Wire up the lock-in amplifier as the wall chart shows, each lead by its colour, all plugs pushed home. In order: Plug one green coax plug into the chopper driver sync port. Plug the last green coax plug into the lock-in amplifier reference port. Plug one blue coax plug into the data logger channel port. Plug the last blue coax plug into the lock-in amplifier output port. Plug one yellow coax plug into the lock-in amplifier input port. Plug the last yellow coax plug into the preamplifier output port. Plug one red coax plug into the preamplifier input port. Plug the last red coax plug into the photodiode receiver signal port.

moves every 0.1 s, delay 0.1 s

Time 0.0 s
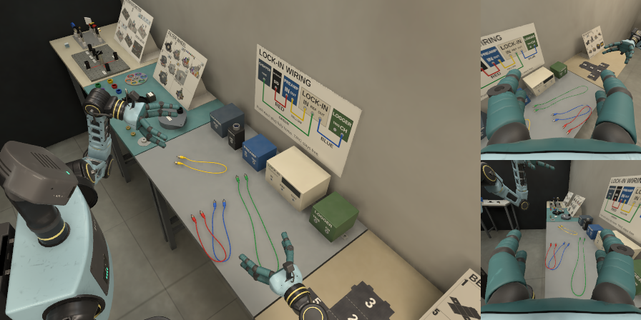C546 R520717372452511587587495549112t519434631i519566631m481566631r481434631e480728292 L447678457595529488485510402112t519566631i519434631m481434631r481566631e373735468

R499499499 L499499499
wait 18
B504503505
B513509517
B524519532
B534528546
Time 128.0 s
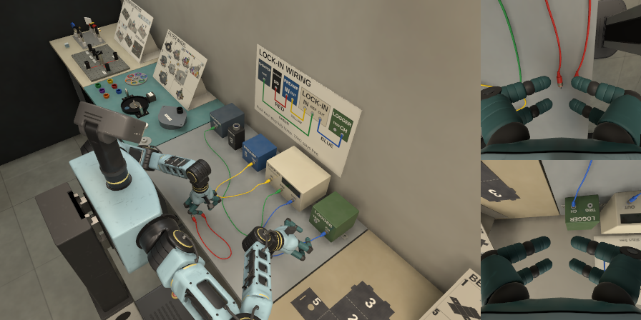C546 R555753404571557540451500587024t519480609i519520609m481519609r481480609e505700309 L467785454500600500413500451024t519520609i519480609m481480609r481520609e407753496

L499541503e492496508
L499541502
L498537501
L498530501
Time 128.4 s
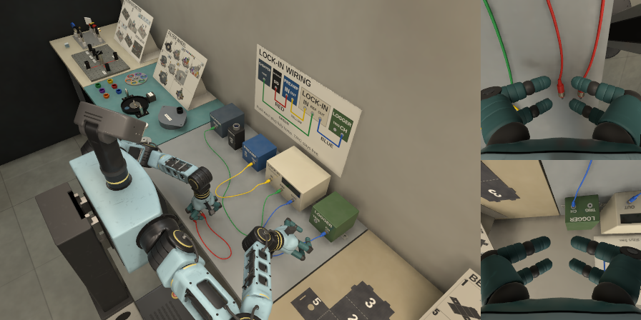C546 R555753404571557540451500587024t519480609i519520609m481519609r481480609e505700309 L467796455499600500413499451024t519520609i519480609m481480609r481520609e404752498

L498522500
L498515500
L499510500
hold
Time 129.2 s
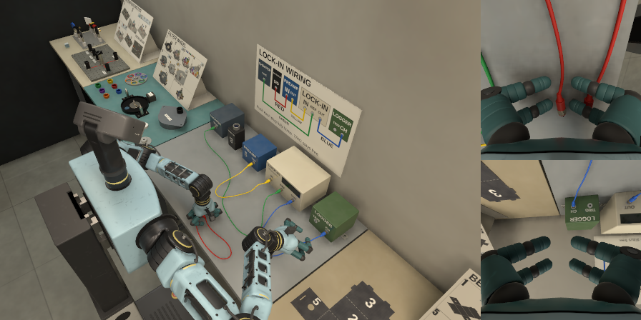C546 R555753404571557540451500587024t519480609i519520609m481519609r481480609e505700309 L467803455500600499413499451023t519520608i519480608m481481608r481519608e403753497

Lm500499502
Lt500495501i500504501m500504502r500496502
Lm500504501r500496501
Lt500495500i500505500m500504500
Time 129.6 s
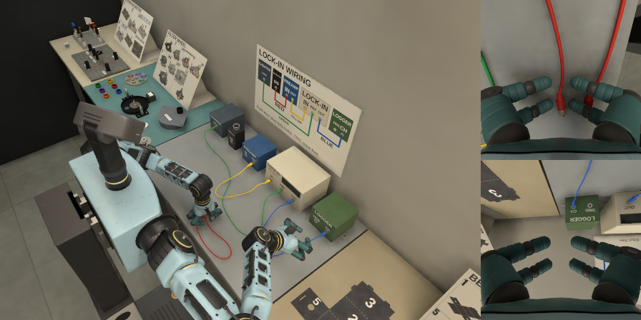C546 R555753404571557540451500587024t519480609i519520609m481519609r481480609e505700309 L467803455500600499413499451017t519516609i519483609m481484609r481516608e403753497

Lt500495500i500505500m500504500r500496500
Lt500495501i500505501m500504501r500496501
Lt500496501i500504501m500504501r500496501
Lt500496501i500504501m500499501r500501501
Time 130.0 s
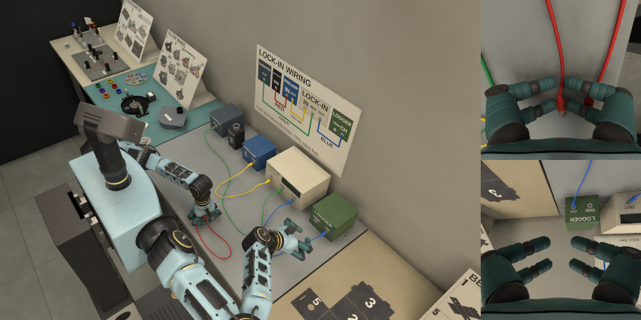C546 R555753404571557540451500587024t519480609i519520609m481519609r481480609e505700309 L467803455500600499413500451005t519510609i519489609m481487608r481513608e403753497

Lt500495501i500505501
Lt500495500i500505500
Lt500495500i500504500
Lt500497500i500505500
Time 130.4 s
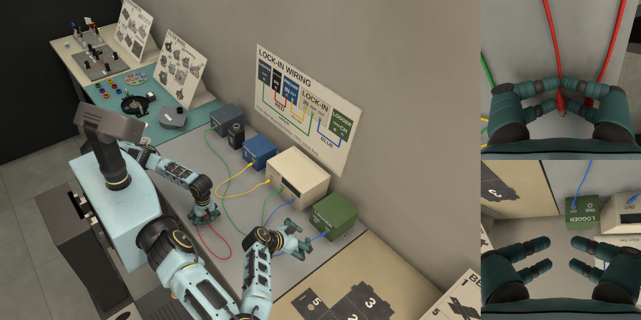C546 R555753404571557540451500587024t519480609i519520609m481519609r481480609e505700309 L467803455500600499413500451000t519506609i519492609m481486608r481514608e403753497

Lt500499499i500502499m500502500r500498500
Lt500498498i500505497m500504498r500496498
hold
hold
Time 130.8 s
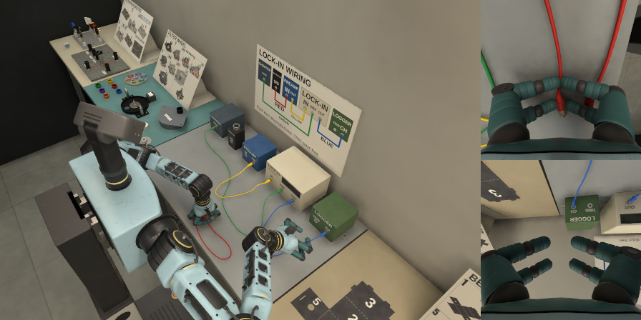C546 R555753404571557540451500587024t519480609i519520609m481519609r481480609e505700309 L467803455500600499413500451000t519506609i519492608m481487608r481513608e403753497

L498501500
L498499500
L498493500
L498486500
L499479500
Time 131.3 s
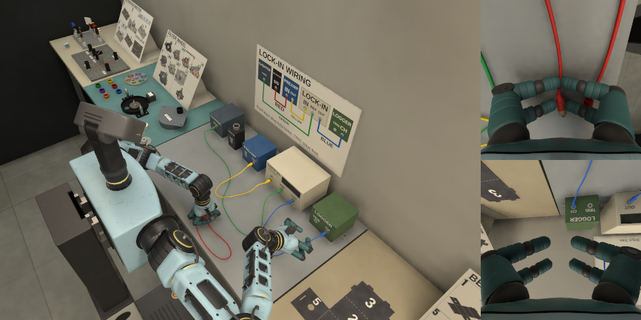C546 R555753404571557540451500587024t519480609i519520609m481519609r481480609e505700309 L467802455500600499413500451000t519506609i519492609m481487608r481512608e403753497

L499478500
L499482500
L499488501
L499493500
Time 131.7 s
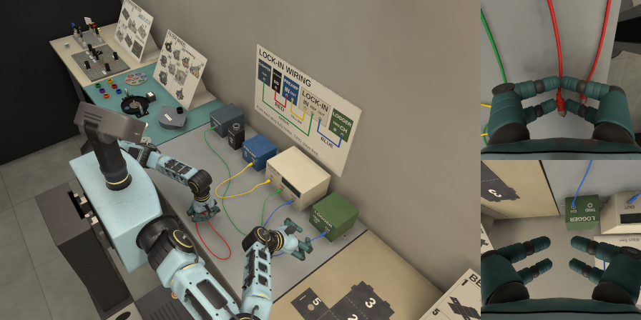C546 R555753404571557540451500587024t519480609i519520609m481519609r481480609e505700309 L467796455500600499413500451000t519506609i519492609m481487608r481512608e404752498

hold
hold
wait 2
L499496501
L499492501
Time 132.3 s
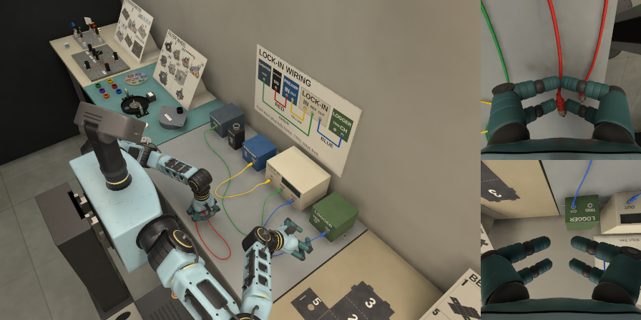C546 R555753404571557540451500587024t519480609i519520609m481519609r481480609e505700309 L467796455500600499413500451000t519506609i519492609m481487608r481512608e404752498

L499484501
L499479503501502500500e508489508
L502480511501507500500e509481516
L506485522500515500500e506477520
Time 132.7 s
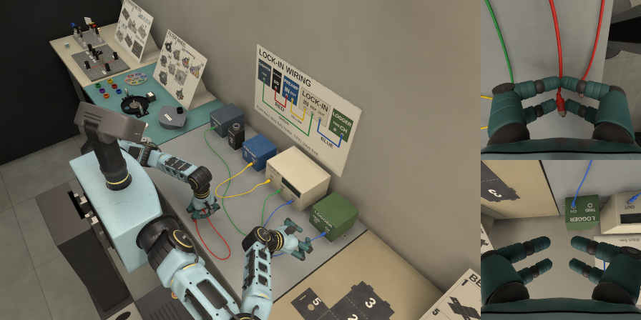C546 R555753404571557540451500587024t519480609i519520609m481519609r481480609e505700309 L467790456500600500412500453000t519506609i519492609m481487608r481512608e406749500

L513492538500526500500e501475523
L518496552500536500500e497473524
L521498563500543500500
L523499570501547500500
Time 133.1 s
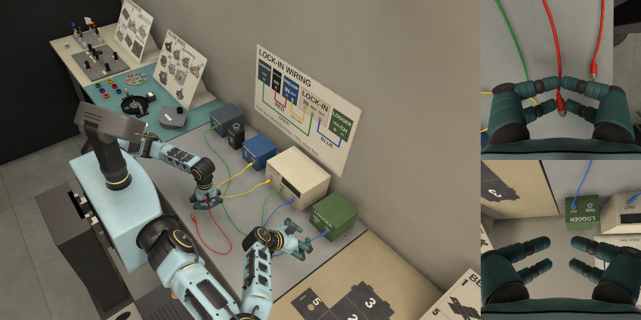C546 R555753404571557540451500587024t519480609i519520609m481519609r481480609e505700309 L471788467500600500403500477000t519506609i519492609m481487608r481512608e406741507

L524499574501549500500
L524499576501550499500
L525499577501550499500
L525499578501550499500
